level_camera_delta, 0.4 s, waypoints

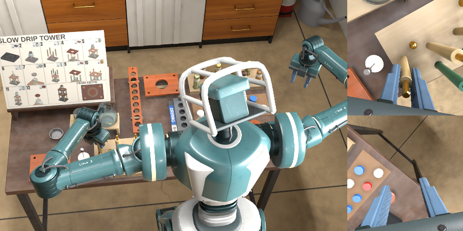R 545 1488 1254, 0 100 -1, 88 0 -47, 44. L -240 1578 1005, 9 99 12, 83 0 -56, 17. Base. Camera 1708, 2 81 59, 100 -3 0

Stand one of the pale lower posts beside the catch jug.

R500500500 L499469501500500500483
